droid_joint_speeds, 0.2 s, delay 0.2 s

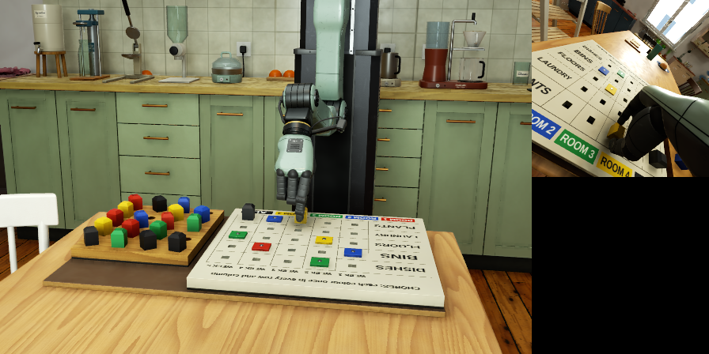R joints 3 -9 120 5 -75 -7, 507 12 62, -1 1 -100, 100 7 -1, 17, tips 19 30 148, 20 82 150, 8 52 83, -13 48 76. Torso joints 648. Camera 1775 248 463, -94 -23 -25, -24 97 1

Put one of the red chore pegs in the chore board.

[0.52, 0.28, -0.05, 0.43, -0.30, -0.64, 0.85, 0.000, 0.000, 0.000, 0.000, 0.000, 0.000, -0.005, 0.005, 0.008, 0.000, 0.000, 0.007, 0.000]
